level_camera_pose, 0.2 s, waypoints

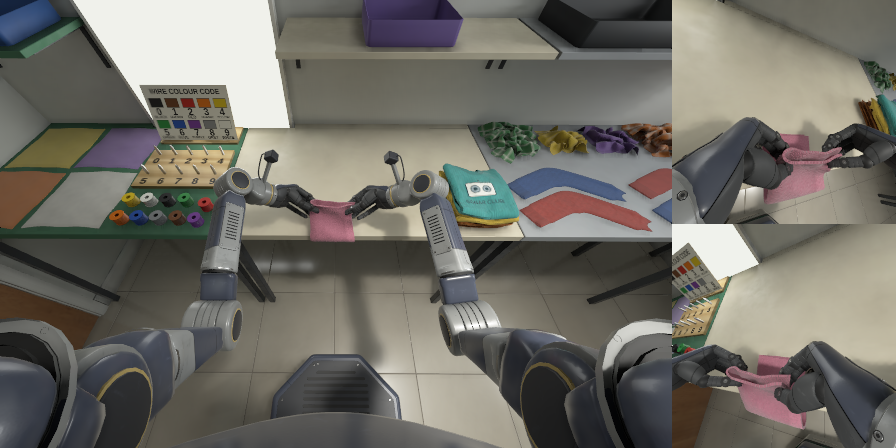R 37 560 444, -82 50 -26, 0 47 88, 2, tips 13 37 124, 20 54 125, 4 54 125, -12 48 122, -28 50 110. L -60 560 448, 82 50 -27, -1 -47 -88, 1, tips 14 -39 123, 22 -55 125, 4 -56 125, -12 -51 122, -27 -53 109. Base. Head 0 55. Camera 1406, 0 82 57, 100 0 0
R509640361418550474500547588002t500500500i500500500m500500500r500500500l500500500 L485640362582550473499453412001t500500500i500500500m500500500r500500500l500500500 B500500500 E500500

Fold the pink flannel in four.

R509643364418547468501557582000t504522492i499489495m500494497r500500499 L485643365582547467500443418000t504481492i499510496m500505498
